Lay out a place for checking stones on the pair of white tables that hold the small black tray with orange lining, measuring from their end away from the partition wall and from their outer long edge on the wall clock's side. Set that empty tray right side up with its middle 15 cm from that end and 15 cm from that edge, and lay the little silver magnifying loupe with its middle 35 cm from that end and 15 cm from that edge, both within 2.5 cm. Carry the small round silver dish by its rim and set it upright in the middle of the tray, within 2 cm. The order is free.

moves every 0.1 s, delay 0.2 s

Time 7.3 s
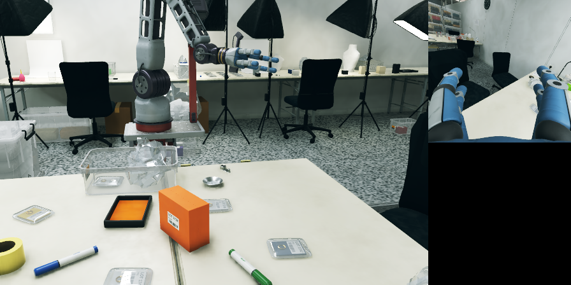C518 R542523557582507443446478419126t518426647i518574647m482574647r482426647e440447628

hold
R500498500
R500493501e500493501
R500485501e501484502
R500477501e501478503
R499473500e497477506
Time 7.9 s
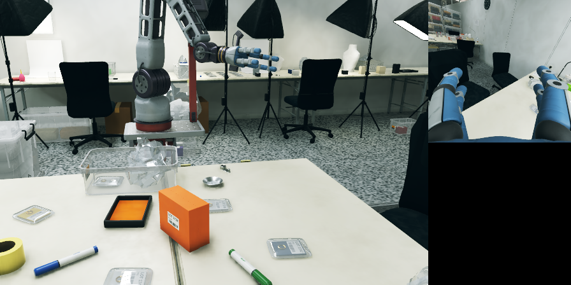C518 R542519557582507443446478419126t518426647i518574647m482574647r482426647e439444629

R499473501e497478506
R500476501e500479505
R501479501e502479503
R500479500e502479504
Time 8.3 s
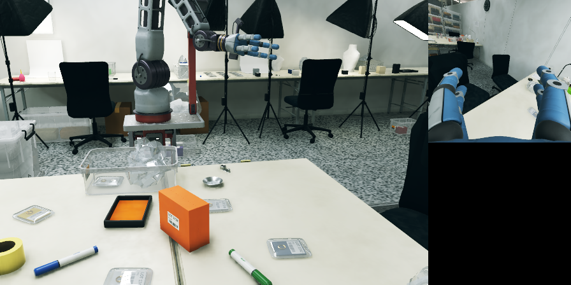C518 R542509558582507443446478419126t518426647i518574647m482574647r482426647e438435631

R500479500e502479504
R500479500e502479504
R500479500e503479504
R500478499e503479504
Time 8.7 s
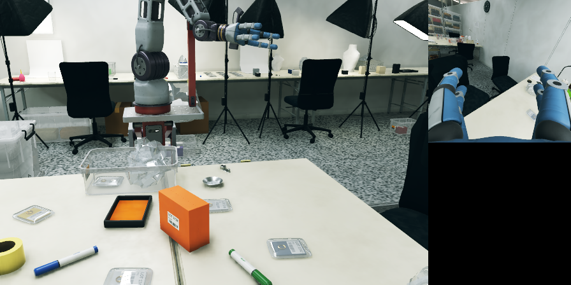C518 R542501558582507443446478419126t518426647i518574647m482574647r482426647e439428632

R500482499e506480502
R500489498e508484499
hold
hold
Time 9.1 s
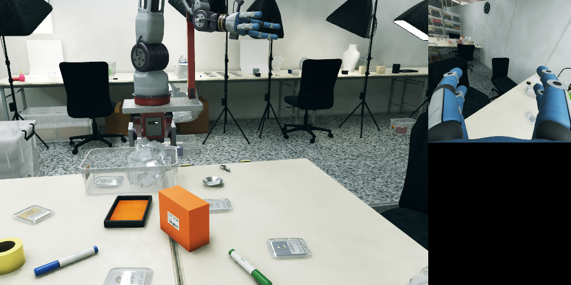C518 R542493558582507443446478419126t518426647i518574647m482574647r482426647e440420634

R500500499
hold
hold
R492507493501501500500
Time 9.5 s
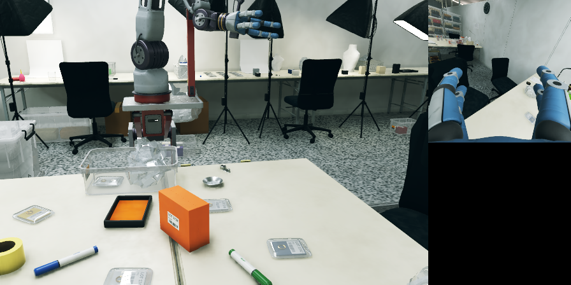C518 R542493557582507443446478419126t518426647i518574647m482574647r482426647e442418633

R482516485503503501500
R473524476504505501500
R469527473505506501500
R467532470507507502500
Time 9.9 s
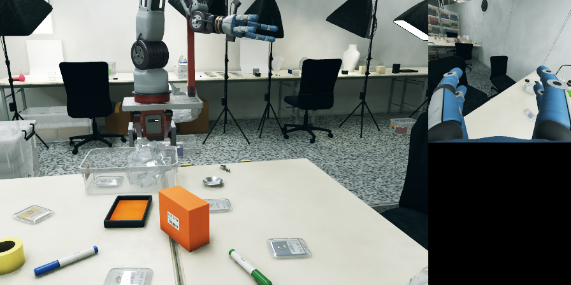C518 R535498552580509441443480420126t518426647i518574647m482574647r482426647e443418630

R466531470508508502500
R465532470508509503500
R464531470508509503500
R465531470509510503500
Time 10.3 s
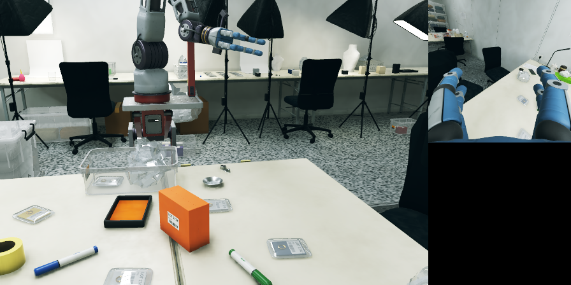C518 R523510541574517435437485424126t518426647i518574647m482574647r482426647e445420624

R465531470510511503500
R465531471510511503500
R464531471510511503500
R463532471510512503500
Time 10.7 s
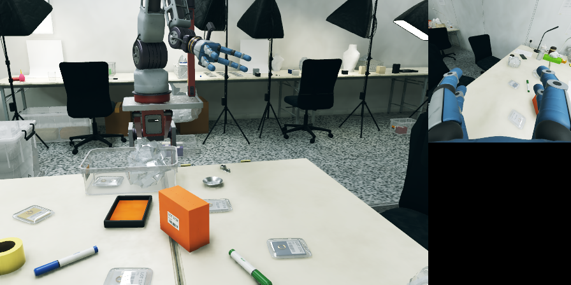C518 R506524527562530428426493433126t518426647i518574647m482574647r482426647e445423612

R463531472511512503500
R463532472511512503500
R462532473511512504500
R462532474511512504500
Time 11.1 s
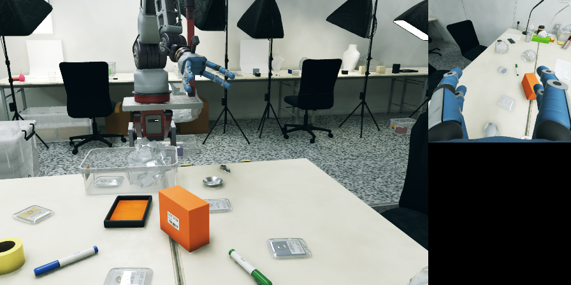C518 R491538515549543424416499445126t518426647i518574647m482574647r482426647e444427602

R461531475511512504500
R461533475511512503500
R461533476511512503500
R462534477510511503500
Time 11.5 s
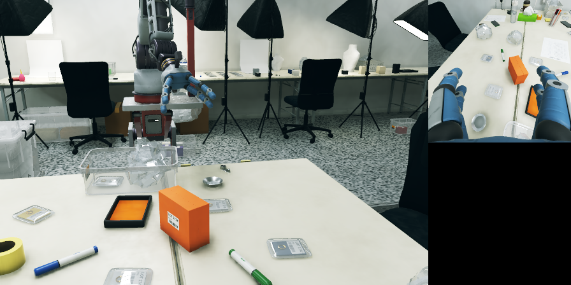C518 R474552504534557425408502460126t518426647i518574647m482574647r482426647e442431592

R462536478510511504500
R464539478510511504500
R466540480510511503500
R468543481509510503500
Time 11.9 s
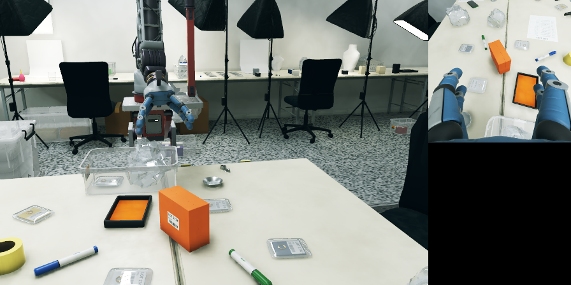C518 R458567495520569430403503475126t518426647i518574647m482574647r482426647e439439580

R470545482508509503500
R474547484508508502500
R477548486507508502500
R481546488506507502500
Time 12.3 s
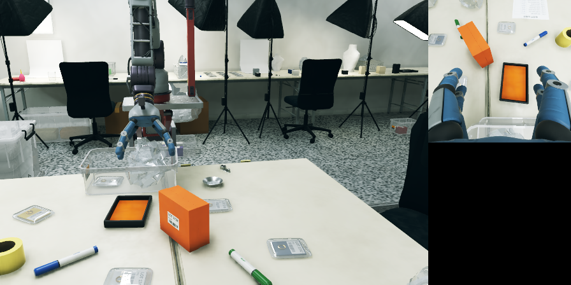C518 R446586488509578438401502488126t518426647i518574647m482574647r482426647e436451567

R485543491505506502500
R488536493504504501500
R490529495503503501500
R494516497501502501500
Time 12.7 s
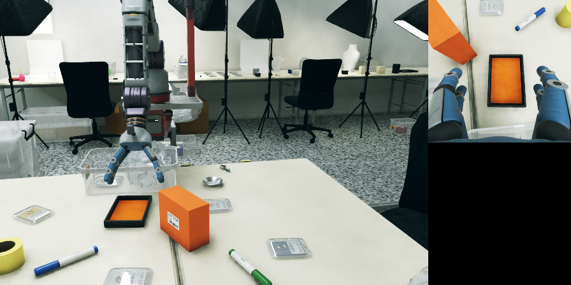C518 R439602484503582443400501496126t518426647i518574647m482574647r482426647e435462558

R498506499
hold
hold
hold
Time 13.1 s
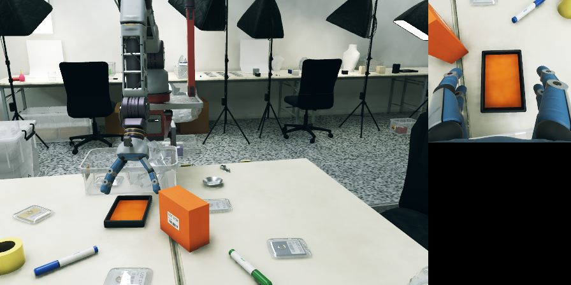C518 R437608483501583444400500498126t518426647i518574647m482574647r482426647e434468554

R498507492t500503500i500497500m500497500r500503500
R496514485t500505502i500492503m500492503r500508503
R496521484t500501500i500499500m500499500r500501500
R498521490t500502501i500497501m500497501r500503501
R499520495t500510502i500485503m500485503r500515503
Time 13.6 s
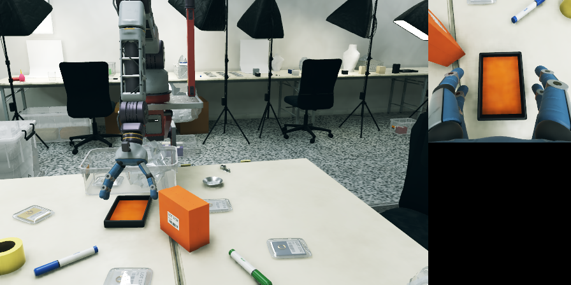C518 R436613479501583444400500498123t518430648i518569648m482569648r482431648e433474551

R499515498t500501499i500500499m500500499r500500499
R500509499t500502500i500497500m500497500r500503500
R500504500t500509502i500486502m500485502r500515502
Rt500521502i500470502m500470502r500530502
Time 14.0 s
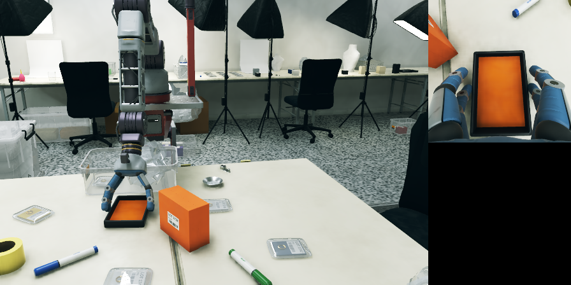C518 R436619478501583444400500498115t518433648i518565649m482565648r482435649e433480548

Rt500497498i500507497m500507497r500493497
Rt500493496i500514495m500508497
Rt500493497i500514496
Rt500504499i500502498
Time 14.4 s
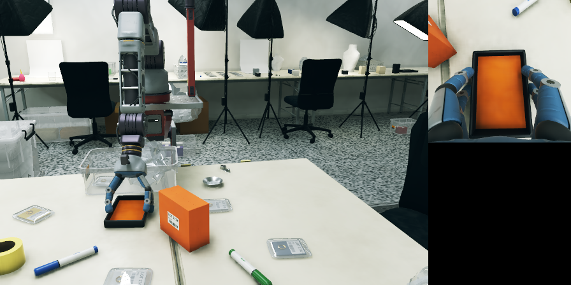C518 R436619478501583444400500498104t518438648i518558649m482564648r482436648e433480548

Rt500506500i500497500r500498500
Ri500496500m500501500
Ri500496500
Rt500504501i500490501m500487503r500513503
Rt500496500i500500499m500498500r500501500
Rt500498500i500500499m500497500r500503500
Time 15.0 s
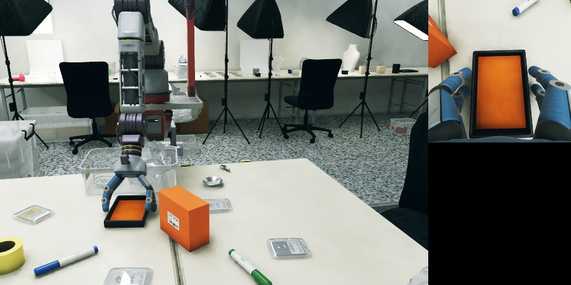C518 R436619478501583444400500498098t518443647i518557647m482569647r482431647e433480548

Rt500498499i500503499m500504498r500502498
Rr500507499
Ri500497501m500498500r500501500
Rt500511501i500479500m500480503r500516503
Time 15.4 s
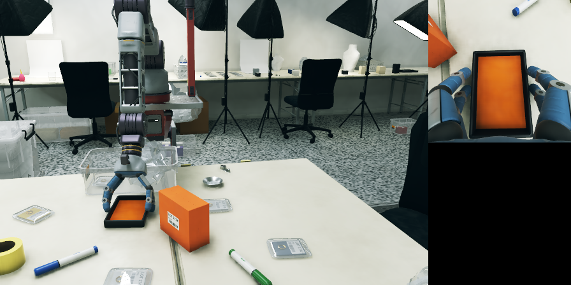C518 R436619478501583444400500498098t518442647i518556646m482565647r482439647e433480548

Rt500522500i500466498m500463501r500532501
Rt500526499i500461494m500457499r500540499
R500499500t500514499i500478496m500464500r500534500
R500492500t500482500i500530502m500495499r500504499
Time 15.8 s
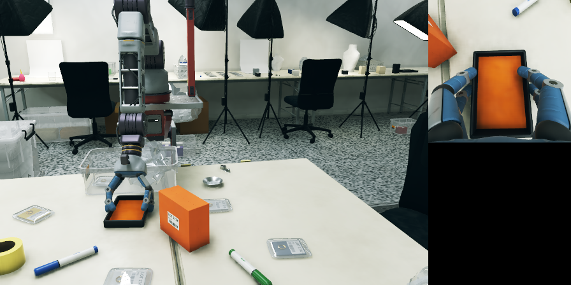C518 R436619478501583444400500498059t518458647i518532646m482561647r482441648e433480548

R500484500m500494499
R500474500m500493499r500505499
R500469500m500492499r500507499
R500466500i500504499m500491500r500509500
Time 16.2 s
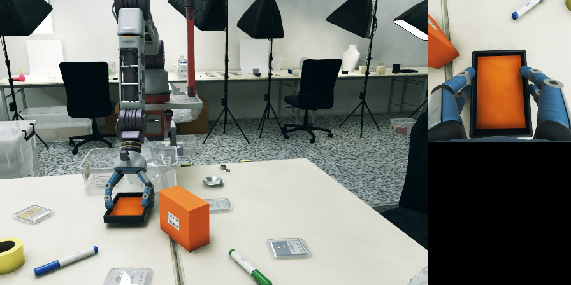C518 R436614478501583444400500498090t518446647i518552648m482561646r482439646e433475550

R500467499m500490501r500510500
R500470500r500511501
R500474500m500489502r500512501
R500484500m500488502r500513502
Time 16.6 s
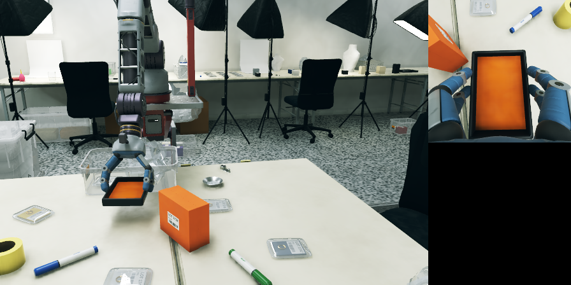C518 R436601477501583444400500498095t518444647i518556647m482561645r482439645e433465556

Rm500487502
Rm500486502r500514502
Rm500485502r500515502
Rm500484502r500516502
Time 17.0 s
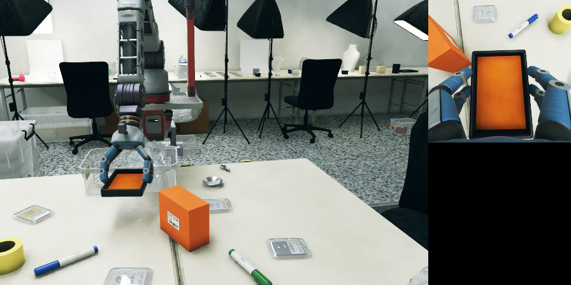C518 R436597477501583444400500498096t518444647i518556647m482561645r482439645e432462558

Rm500483502r500517502
R502492502m500482502r500518502
R506480505m500481502
R516469509499499500500r500519502
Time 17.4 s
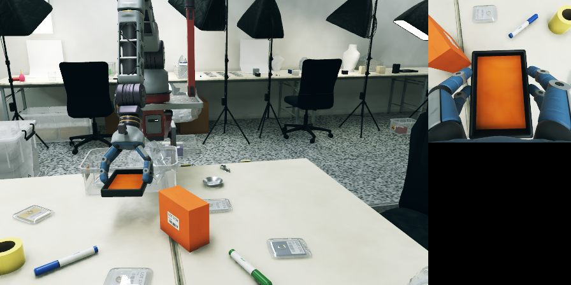C518 R436596478501583444400500498096t518444647i518556647m482561646r482440646e433461558

R528467513m500480502r500520502
R540472516499498500500m500479502r500521502
R548480518498498500500m500478502r500522502
R552489519
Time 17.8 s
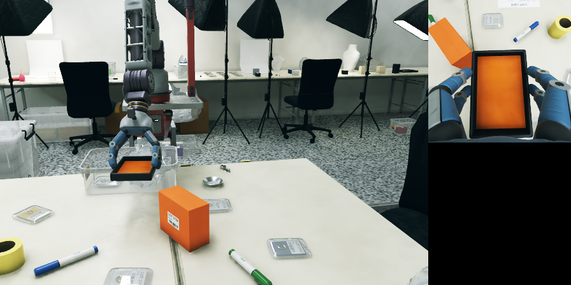C518 R446584482502582443400500497096t518444647i518556647m482560646r482440646e438452566

R554495519499499500500m500477501r500523501
R554499519498498500500m500476501r500524501
R554501521m500475501r500525501
R552503524499498499500
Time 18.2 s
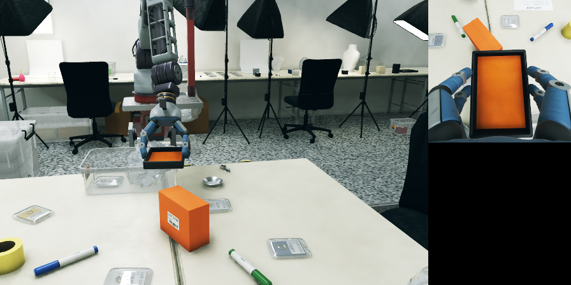C518 R468581490503580441400500495096t518444647i518556647m482560646r482440646e452449572

R551504525499498499500m500474500r500526501
R549506527499498500500m500473500r500527501
R549506528499497500500m500472500r500528500
R548507530499497500500m500472500
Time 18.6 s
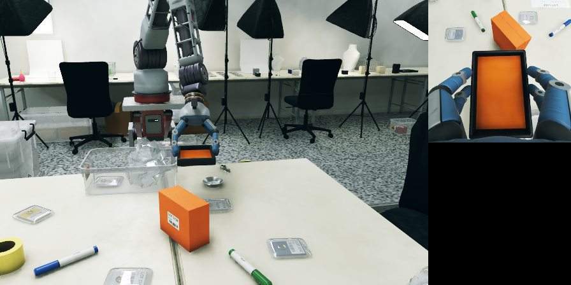C518 R489583500505579439400500492096t518444647i518556647m482560646r482440646e465450577

R547509531m500471500r500529500
R547510533500498500500r500530500
R546510533m500470500r500531500
R545510533501497500500m500469500
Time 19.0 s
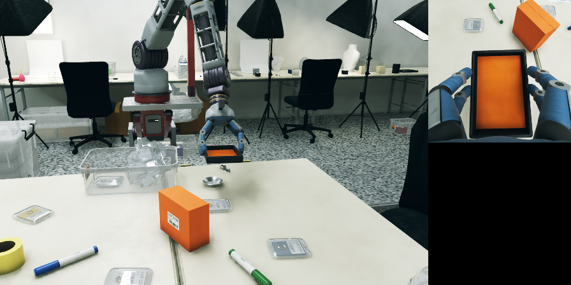C518 R509587512506579439401500489096t518444647i518556647m482560646r482440646e478453583

R544511533m500469499r500532499
R544511534502498500500m500468499r500533499
R544511534502498500500m500467499
R544511534502497500500r500534499
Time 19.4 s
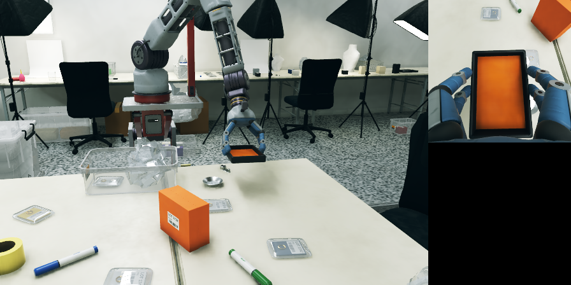C518 R528592526508579440401499486096t518444647i518556647m482560646r482440646e491457591

R544511534m500466499r500535499
R544513534502498500500m500465499
R544514533502498500500m500464498r500536498
R543516533502498500500
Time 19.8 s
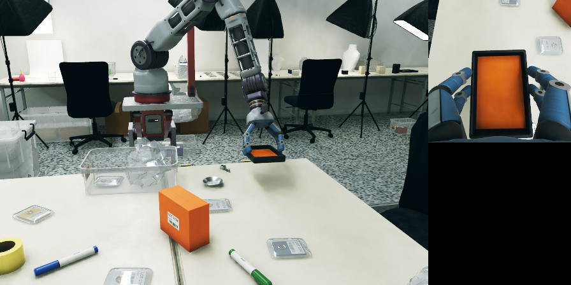C518 R546597540509581442401499483096t518444647i518556647m482560646r482440646e502462600

R542518532502498500500m500463498r500537498
R538521528r500538498
R530526523502499500500
R521529517m500462498r500539498
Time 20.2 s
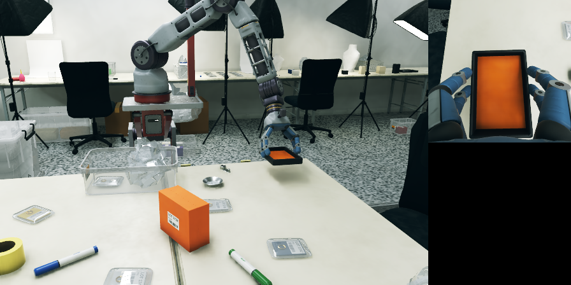C518 R563605553510582444402500481096t518444647i518556647m482560646r482440646e513471607

R514528511
R508524506m500461498
R504519503r500540498
R502512501t500495500i500505500m500465500r500536500
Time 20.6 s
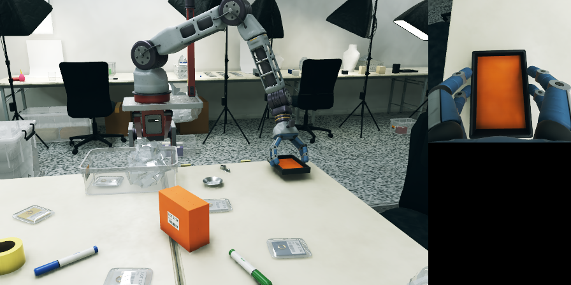C518 R570616558510583445402500481096t518444647i518556647m482560646r482440646e519482610

R500506500t500491500i500509500m500469502r500532502
Rt500489500i500511500m500473505r500528505
Rt500491500i500510500m500476506r500524506
Rm500478505r500522505
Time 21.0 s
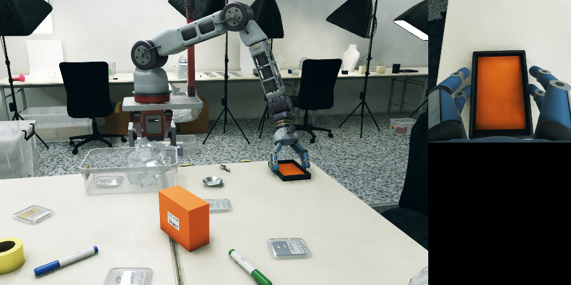C518 R570619558511583445402500481112t518436647i518564647m482560647r482440647e520485609

Rt500497500m500479504r500520504
Rm500481503r500518503
Rm500483503r500517503
Rm500485503r500515503
Rm500487502r500513502
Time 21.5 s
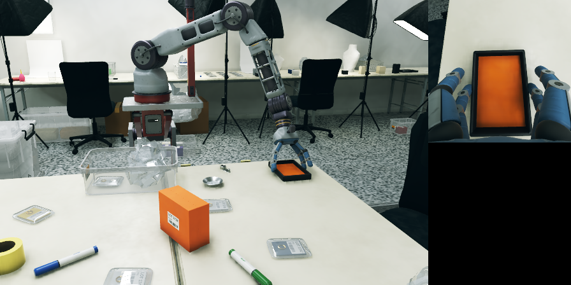C518 R570619558511583445402500481124t518430647i518570647m482561650r482439650e520484609

Rm500489502r500511502
Rm500491501r500509501
R500502500m500492501r500507501
R500501500m500494501r500506500
Rm500496501r500504500
Rm500498500r500502500
Rm500499500r500501500
Rm500501499r500499499
Rm500502499r500498499
Rt500498500i500502500m500506499r500494499
Rm500508499r500493499
Rm500508499r500493499
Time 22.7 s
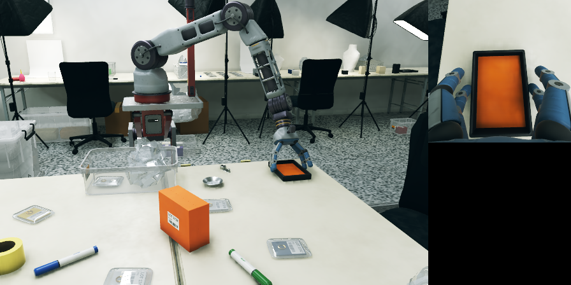C518 R570619558511583445402500481125t518430647i518570647m482563649r482437648e520485609

Rm500504499r500495499
R500499500m500502499r500497499
hold
hold
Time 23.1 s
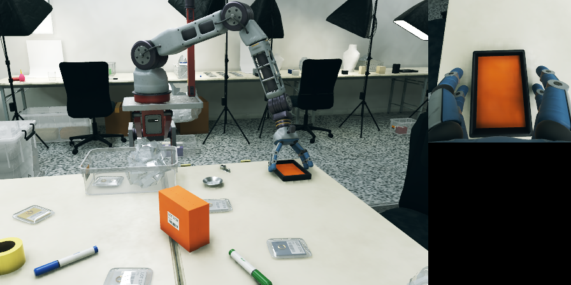C518 R570619558511583445402500481126t518428647i518572647m482571647r482429647e520485609

hold
R497486499t500502500i500499500m500499500r500501500
R493472498500499500500t500505500i500495500m500495500r500505500
R482462494500497499500t500508500i500492500m500492500r500508500
R470465490499495500500t500510500i500490500m500490500r500510500
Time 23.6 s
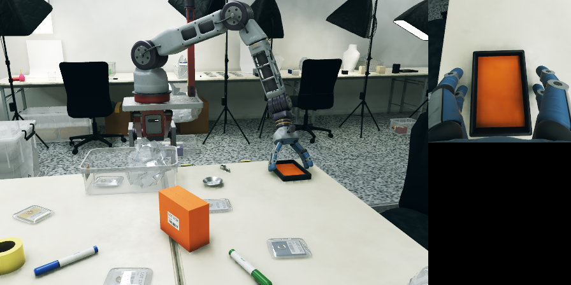C518 R569615558511583445402500480126t518429647i518572647m482571647r482429647e518479610

R458473485499493500500t500509500i500490500m500490500r500511500
R453484484499491500500t500507500i500489500m500490500r500511500
R450493483499490499500t500505500i500491500m500491500r500504500
R452496484499489499500t500505500i500496500m500497500r500504500
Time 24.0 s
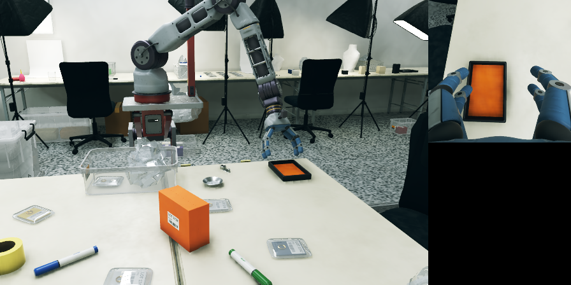C518 R556603554516582445404500472103t518440647i518560647m482559647r482441647e507465605

R451499483498489500500t500502500i500500499r500501500
R450500483498488500500t500502500i500490500m500490500r500513500
R448502483498487499500t500497500i500500499m500500499r500501500
R448503482499487499500t500501500i500499500m500499500r500500499
